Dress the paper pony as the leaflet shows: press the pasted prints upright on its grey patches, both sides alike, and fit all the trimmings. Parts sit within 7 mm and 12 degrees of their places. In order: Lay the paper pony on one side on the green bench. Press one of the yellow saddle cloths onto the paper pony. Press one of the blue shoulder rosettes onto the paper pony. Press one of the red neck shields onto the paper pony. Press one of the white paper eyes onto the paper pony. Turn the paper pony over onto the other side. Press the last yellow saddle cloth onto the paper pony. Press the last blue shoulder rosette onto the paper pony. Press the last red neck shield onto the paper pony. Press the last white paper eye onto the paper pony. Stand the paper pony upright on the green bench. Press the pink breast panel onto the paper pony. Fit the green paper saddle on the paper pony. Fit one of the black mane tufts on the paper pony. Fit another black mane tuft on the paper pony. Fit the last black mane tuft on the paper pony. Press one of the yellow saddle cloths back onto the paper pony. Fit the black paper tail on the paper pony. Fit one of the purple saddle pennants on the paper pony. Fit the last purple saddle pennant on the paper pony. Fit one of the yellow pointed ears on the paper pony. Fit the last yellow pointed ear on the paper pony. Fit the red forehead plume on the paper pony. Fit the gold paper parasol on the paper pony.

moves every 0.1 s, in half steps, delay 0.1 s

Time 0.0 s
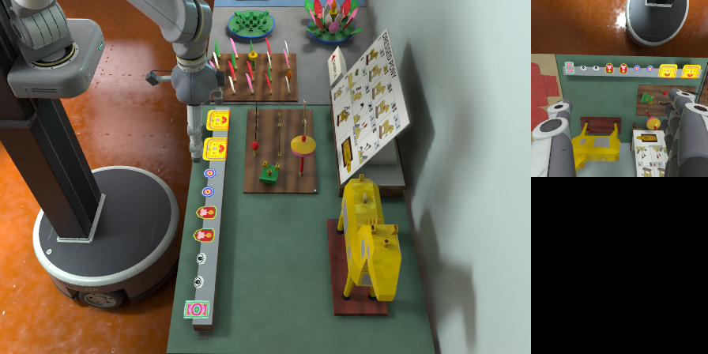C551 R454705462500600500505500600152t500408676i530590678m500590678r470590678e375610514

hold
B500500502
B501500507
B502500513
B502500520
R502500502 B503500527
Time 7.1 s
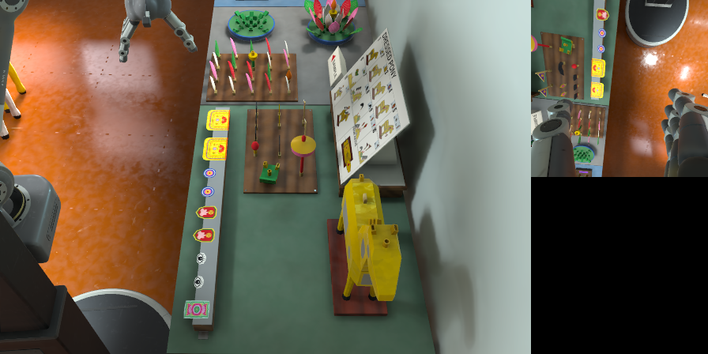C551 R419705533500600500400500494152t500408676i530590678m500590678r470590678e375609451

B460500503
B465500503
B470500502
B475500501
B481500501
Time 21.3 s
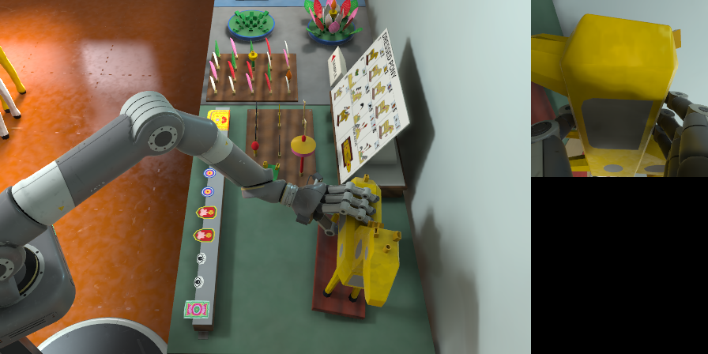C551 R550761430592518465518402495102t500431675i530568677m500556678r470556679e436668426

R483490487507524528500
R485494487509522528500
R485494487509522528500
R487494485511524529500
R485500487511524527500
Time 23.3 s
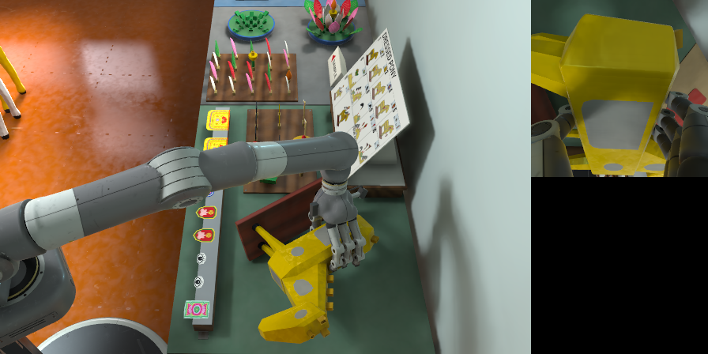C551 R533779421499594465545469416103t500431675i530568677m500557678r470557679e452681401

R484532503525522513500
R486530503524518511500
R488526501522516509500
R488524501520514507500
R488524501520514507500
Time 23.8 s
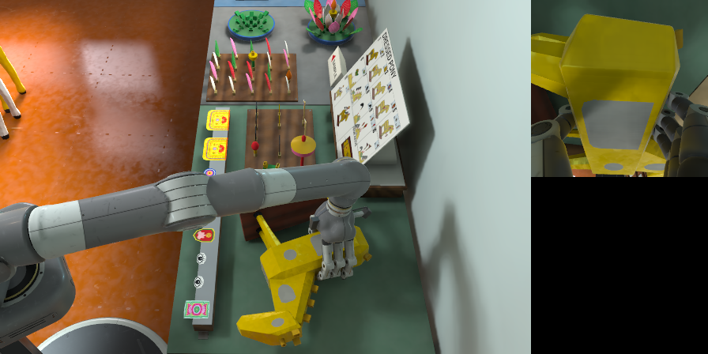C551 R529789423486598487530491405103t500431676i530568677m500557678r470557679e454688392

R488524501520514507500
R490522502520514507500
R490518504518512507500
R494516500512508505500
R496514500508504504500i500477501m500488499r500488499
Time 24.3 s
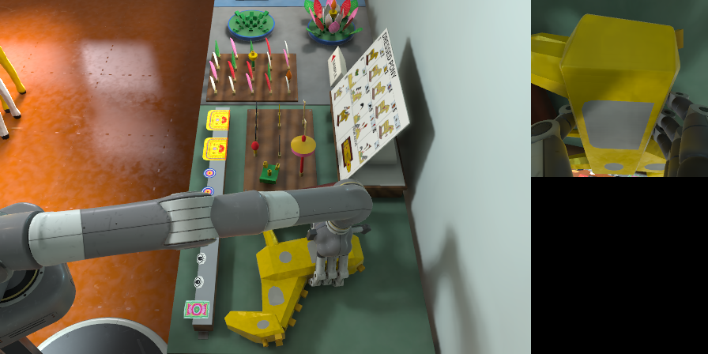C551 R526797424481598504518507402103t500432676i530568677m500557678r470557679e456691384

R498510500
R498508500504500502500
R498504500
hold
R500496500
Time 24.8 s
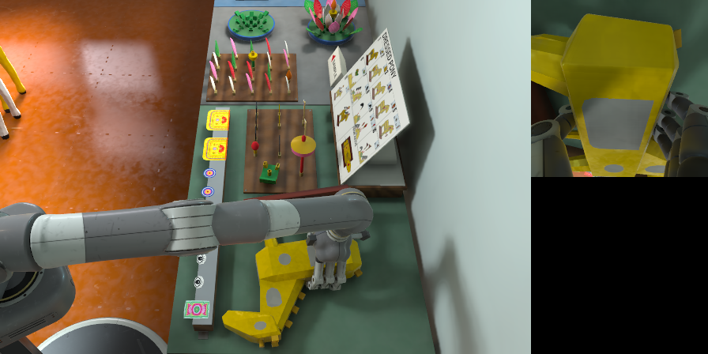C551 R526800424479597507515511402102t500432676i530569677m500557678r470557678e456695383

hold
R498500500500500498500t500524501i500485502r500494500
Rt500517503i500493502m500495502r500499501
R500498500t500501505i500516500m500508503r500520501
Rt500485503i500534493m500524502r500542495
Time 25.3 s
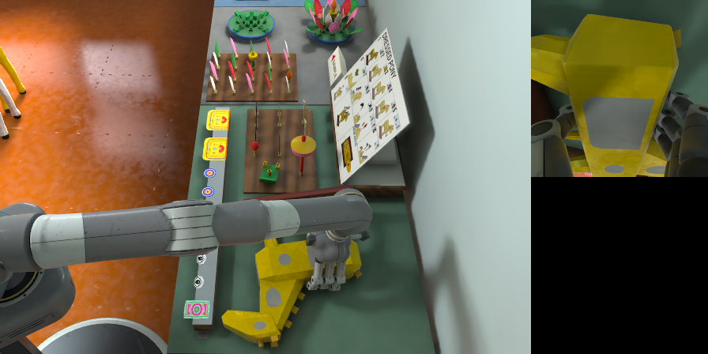C551 R525801424479598508515511402104t500432676i530572678m500559679r470560679e456695383

Rt500476499i500546483m500528499r500553485
Rt500481498i500532485m500519498r500544480
Rt500490498i500518489m500511497r500523486
Rt500495499i500511492r500513490
Rt500496498
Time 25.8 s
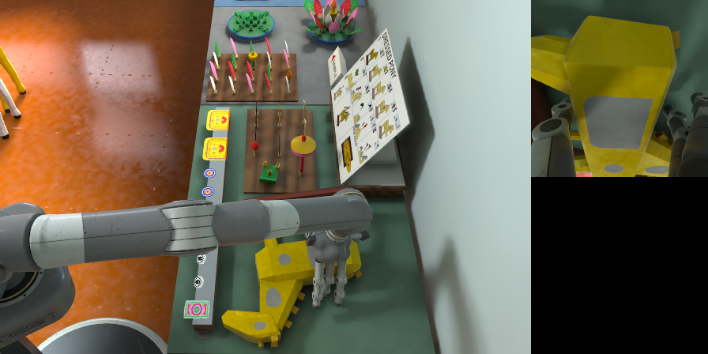C551 R526800424480598507516511402152t500411677i530619662m500588679r470619662e456694383

R498496500t500501499m500496500
R496472498t500510499m500488500
R492444496t500511499m500488500
R488424495t500510499m500489499e493436474
R482416505500498500500t500508499m500489499e489432475
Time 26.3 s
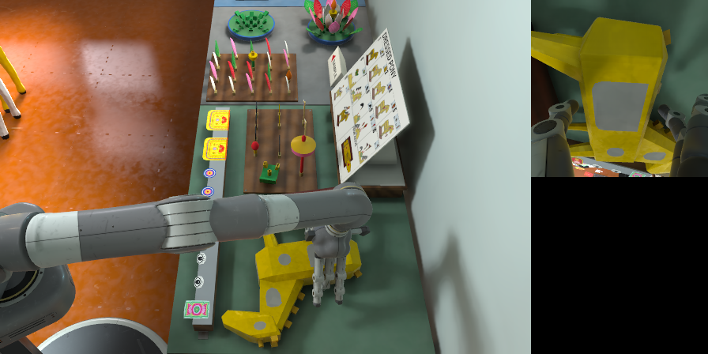C551 R524792423480598507516511402135t500419676i530623659m500577678r470625657e456688381

R477418529500490496500t500507500m500488500
R469426557498482492500t500507500m500487500
R462436576499476488500t500507500m500487501
R460444582499474488500t500508499m500487500
R458450582499474486500t500508500m500488500e479446527
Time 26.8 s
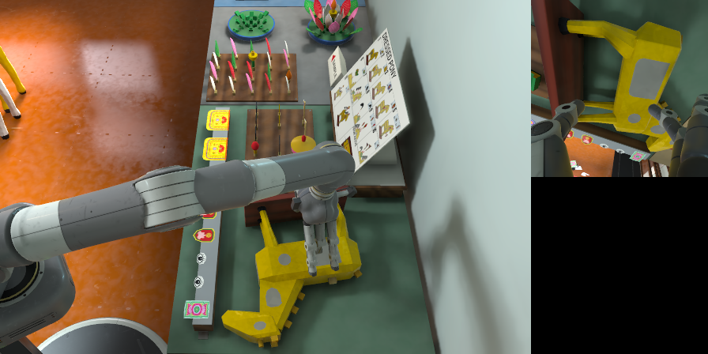C551 R517772436487599504531508405106t500429676i530623659m500559678r470625657e451668380

R456454584499474486500t500509500m500488500e477450525
R452456586499474486500t500509500m500488500e475452531
R450460586499474484500t500510500m500488500e472454533
R448464586501474484500t500510500m500488500
R446468586501474484500t500510500m500488500
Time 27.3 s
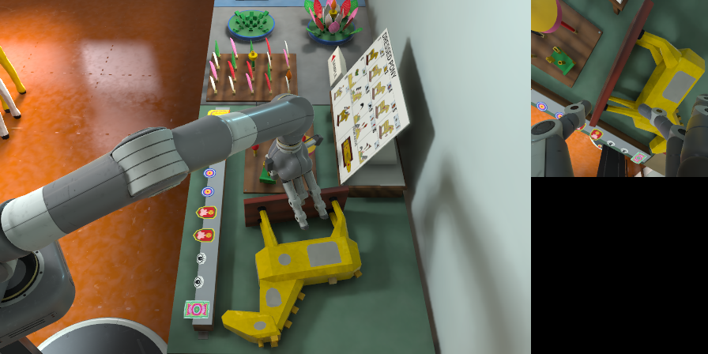C551 R504760459501600502554501416076t500441676i530623659m500541678r470625657e444654388

R444474588499474482500t500510500m500488500
R442478589499474482500t500511500m500495500e472472543
R442484587501474482500t500512500m500495500e474478541
R442490585501474480500t500512500e472480547
R440496585499474478500t500512500e468482553
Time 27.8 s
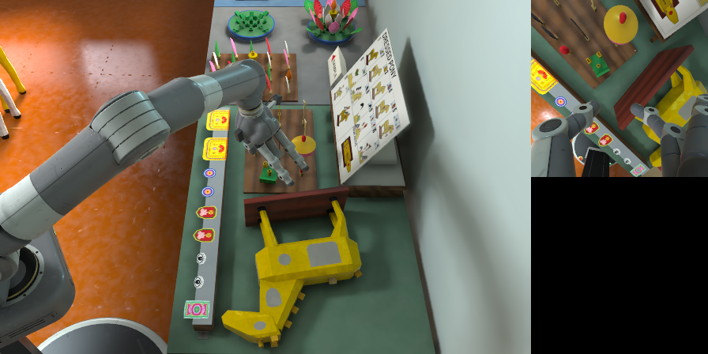C551 R489754483518598504573490432049t500456676i530623659m500529678r470625657e436645400

R436500587499474478500t500512500m500499500e467488557
R438506585499476478500t500503499m500495499
R438514583499476478500t500509497i500499501m500483495r500497503
R438522583499474478500t500502499i500502498m500498499r500500499
R436526583499474476500t500509498i500499500m500493497r500498502e465510568
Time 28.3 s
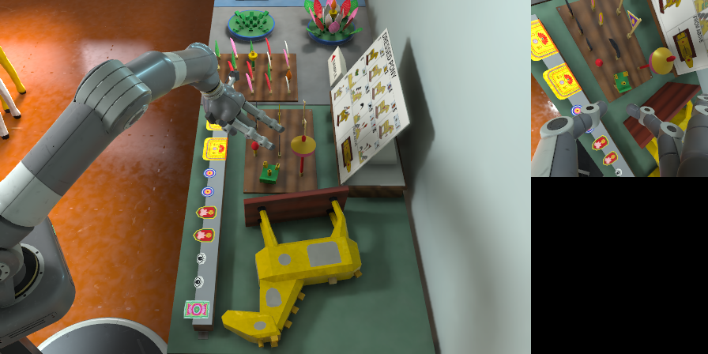C551 R472756507536593509583472451026t500469675i530622659m500518676r470623658e427642416

R438532579499476476500t500501501i500503497m500510502r500502498e465518570
R440538577499478476500i500505496m500508502e461524574
R440544577499478474500i500505496e456532576
R443548575499478474500i500503497r500503497
R445554572499478474500
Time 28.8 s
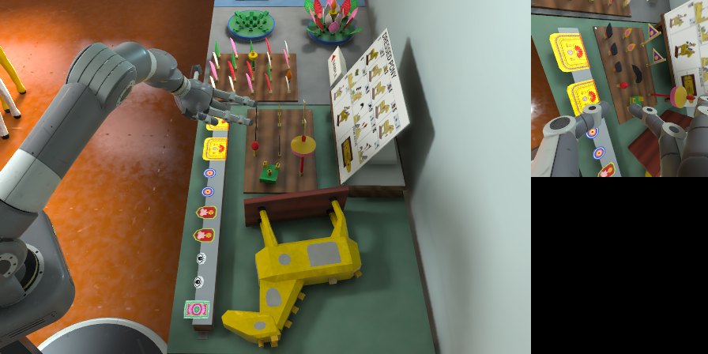C551 R455766529553583517583453471032t500471675i530625657m500526678r470622660e416648436

R447556570499478474500i500501499
R447560568497478474500i500504497
R449562564497480474500
R457558556499484476500i500502498
R466552546501486480500
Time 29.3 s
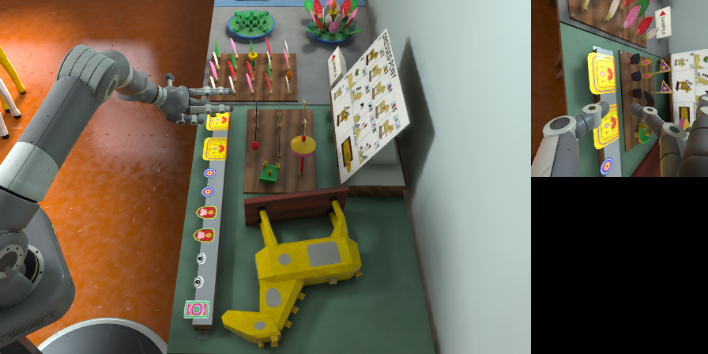C551 R441782548567569527574434488033t500471675i530625657m500527678r470622659e401663456

R476540533501490486500
R483528521500492490500
R494514510
R498504502
hold
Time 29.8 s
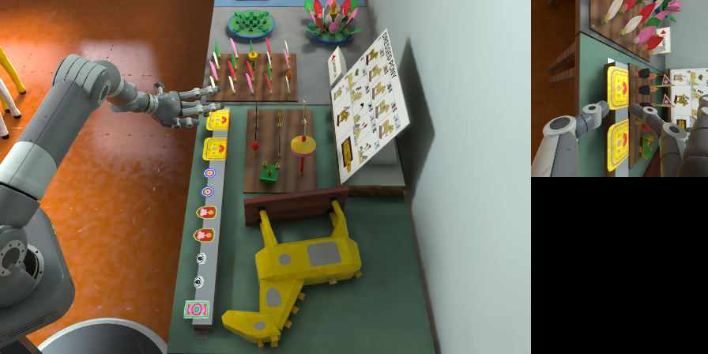C551 R436790555571563532568427493033t500471675i530625657m500527678r470622659e393675464

hold
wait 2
R502500498
R502502498
R502502500
hold
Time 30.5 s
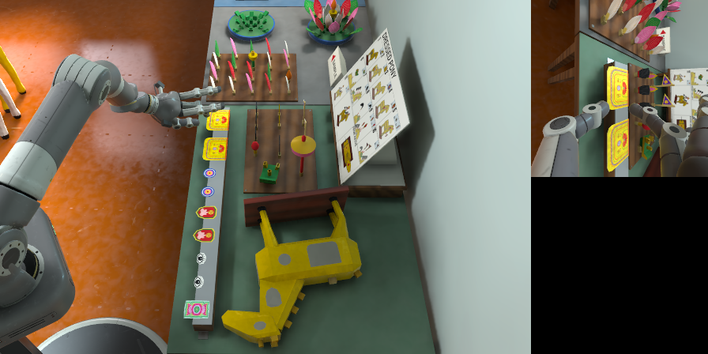C551 R436790555571563533568427493033t500471675i530625657m500527678r470622659e393675464

hold
hold
R504518498
R508538498
R510546498
R514538499
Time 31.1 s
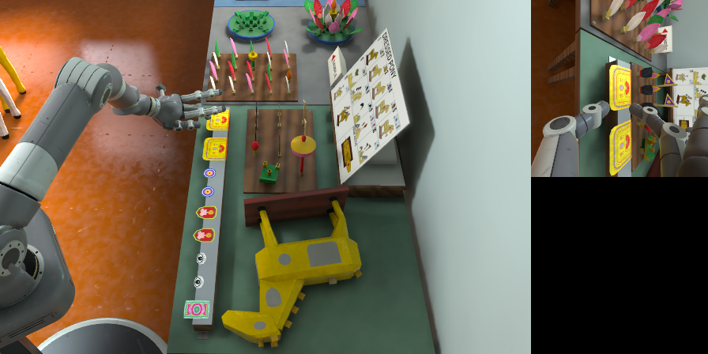C551 R437794555571563532568427493033t500471675i530625657m500527678r470622659e393679465

R520520497
R524502499
R520494499
R514492499
R508492498
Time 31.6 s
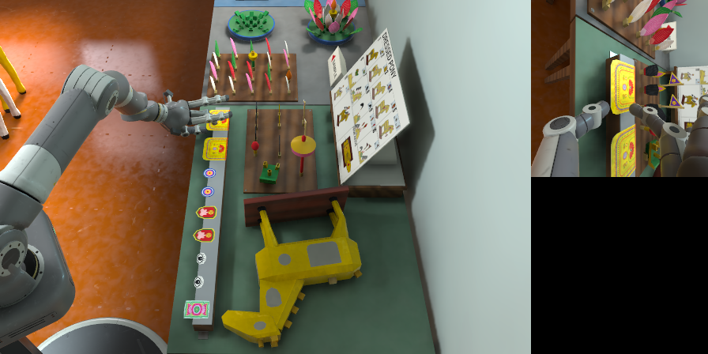C551 R442798554571563532568427493033t500471675i530625657m500527678r470622659e395683465

hold
hold
hold
hold
Rt500503500m500497500r500502498
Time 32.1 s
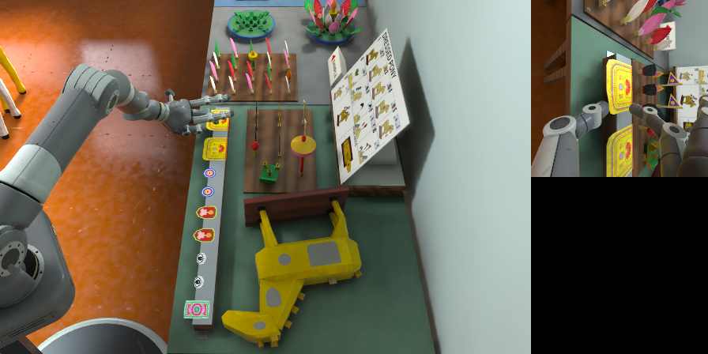C551 R443797554571563533568427493033t500471675i530625657m500527678r470622659e396682464

Rt500504500m500496500
hold
Rt500504500m500496500r500503497
Rt500504500m500496500
Rt500504500m500496500
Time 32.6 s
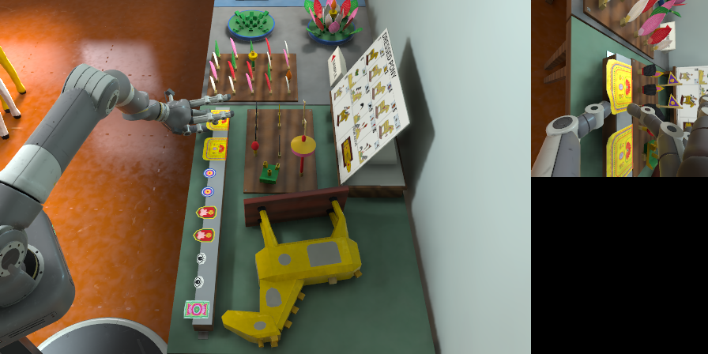C551 R443797554571563533568427493024t500475675i530625657m500522678r470621660e396682464

Rt500504500m500496500
Rt500504500m500496500
Rt500504500m500496500
Rt500504500m500496500
Rt500504500m500496500
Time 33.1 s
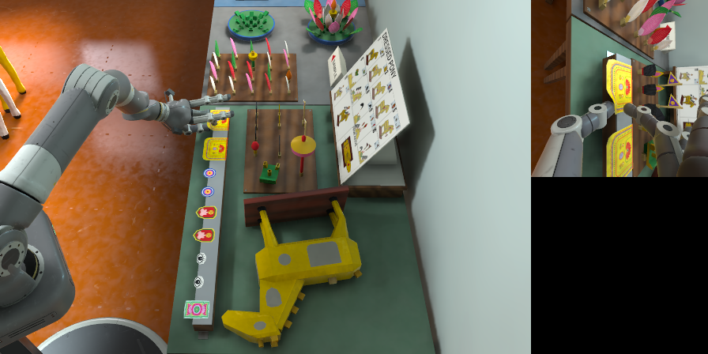C551 R443797554571563533568427493012t500481675i530625657m500516678r470621660e396682464

Rt500504500m500496500
Rt500504500m500496500
Rt500504500m500496500
Rt500504500m500496500
Rt500504500m500496500
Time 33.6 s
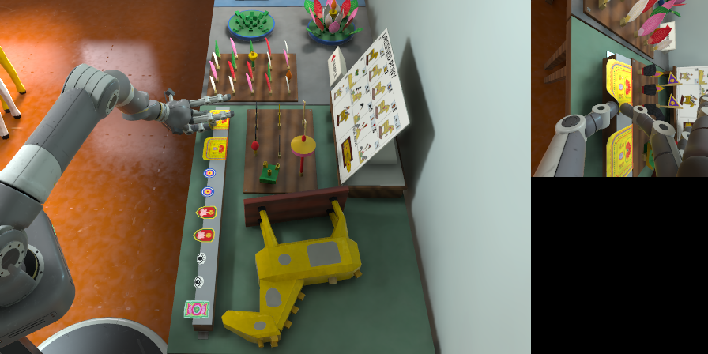C551 R443797554571563533568427493001t500486675i530625657m500510678r470621660e396682464

R500500500498500498500t500504500
R500500502492498492500t500499500m500499500
R498498504485498485500t500505498i500497503m500491496r500502498
R496498508479498481500t500510496i500493506m500483492r500498501
R496496510475496477500t500514493i500493506m500479489r500495504
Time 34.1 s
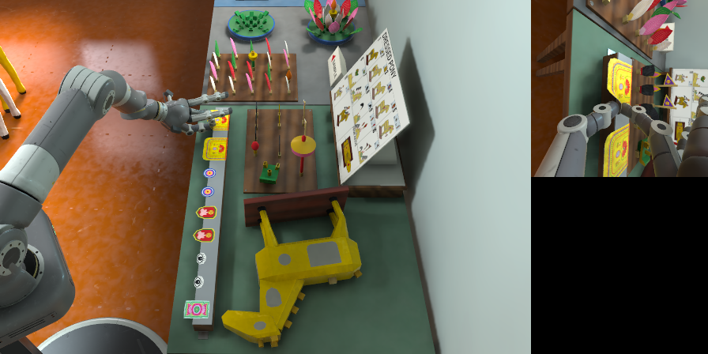C551 R443797555575560528562422500000t500487676i530624658m500508678r470620661e392684466

R496494510475496473500i500492506r500493505
R495494512475496473500t500515493i500492506r500495504
R493494512473492473500i500492506r500497502e459552514
R493496512475490473500i500492505m500481491
R494496510477490475500i500492505r500499500
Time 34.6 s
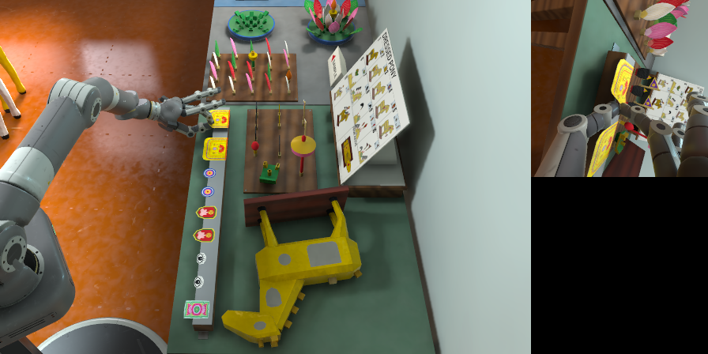C551 R442797556587546519542412524000t500488675i530612667m500507677r470608670e381696471

R496496510479488475500i500492505r500501499
R496496510483490479500i500492505
R496494510487492483500
R497486512493494488500
R497478516496494490500
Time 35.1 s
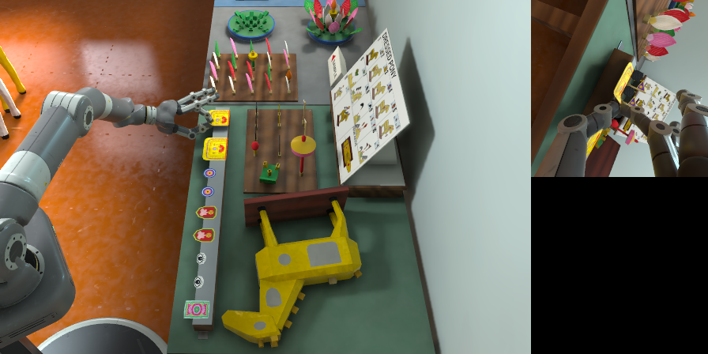C551 R442796557592533518523412542000t500488675i530601674m500507677r470603673e373706472

R497472516500494492500
R497466516502496492500
R497456520502496492500
R499446524i500499500m500482489
R499434528506498496500
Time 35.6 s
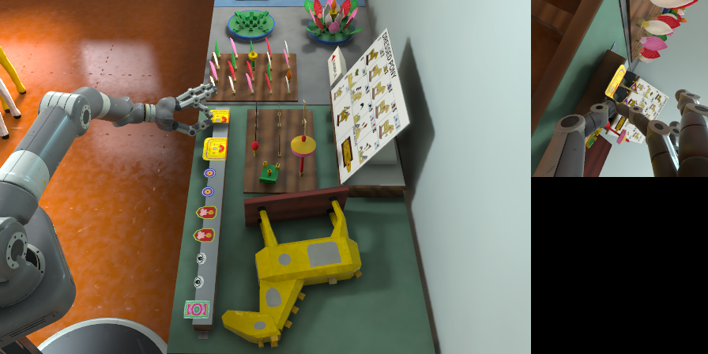C551 R441792560593529521518412545001t500479678i530600675m500503677r470603673e371706472

R497426528508500500500t500520492m500487493
R503438520512504509500t500514494i500499500m500491496r500507496
R507440512517508517500t500512495i500502499m500490495r500508495e526438493
R513444485515508523500t500512495i500503498m500489495e549412486
R514440461509506528500t500513495m500488494
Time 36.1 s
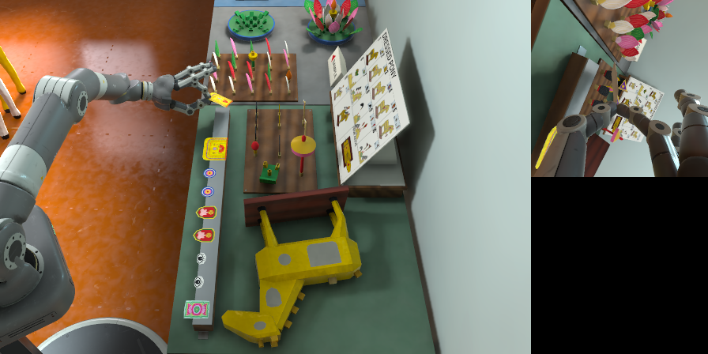C551 R442775565592534521526410534000t500485677i530599674m500504675r470609670e373694472

R515434441505506530500i500501499m500486494
R515432425501506532500t500514494i500499500m500485493
R520436417498510536500t500515493i500498501m500484492r500499500
R524436413498514536500i500497502m500483491r500499501
R528438413500516536500
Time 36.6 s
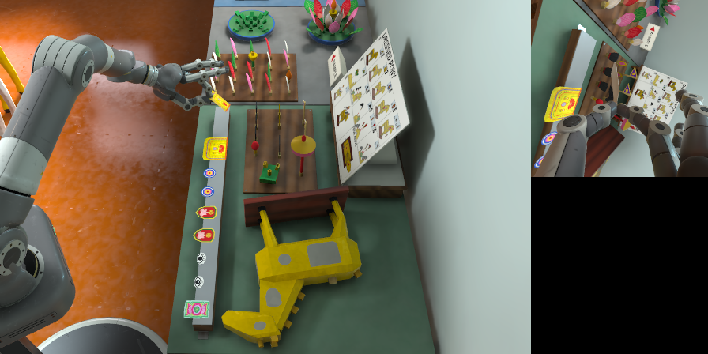C551 R446758546579559516553420529000t500485677i530599674m500504675r470609669e389659459

R532444413500518536500t500516493i500496502r500495503
R534448415500522534500r500497502e554440422
R538456418501526532500e549454428
R540462418501528528500r500497501e541464436
R542466418501530526500r500498501
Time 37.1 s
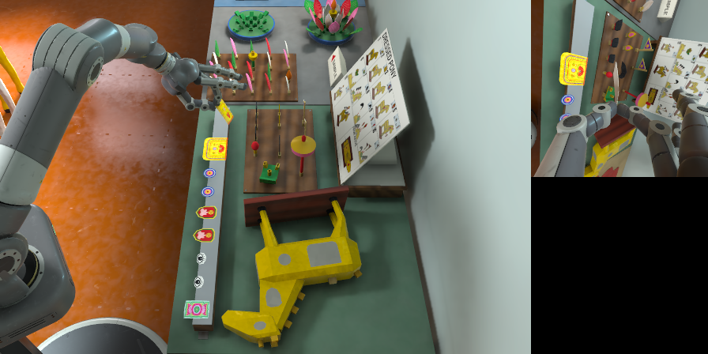C551 R455744523560580504578440515000t500485677i530596676m500503675r470607671e403639438

R544474420501532524500r500497501
R548480420501534520500i500499500r500495502
R550486422503536516500
R550492420503536512500r500494503
R552498420504536510500r500494503e526496465
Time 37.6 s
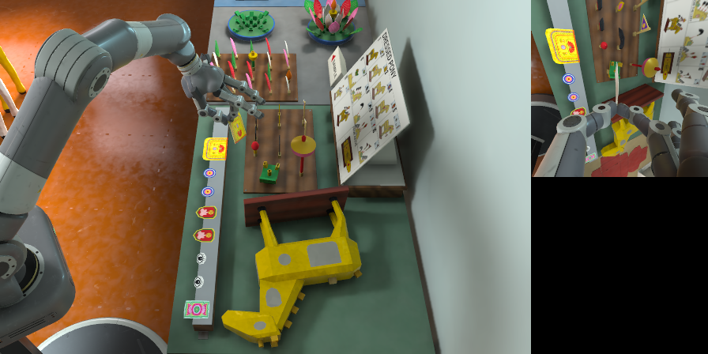C551 R467739501544589491588455487000t500485677i530594676m500503675r470600674e411633424

R554504422502538506500e527500469
R556510422502538502500e523502475
R554516422504538498500e519502477
R554520420502538494500
R556524418502536492500
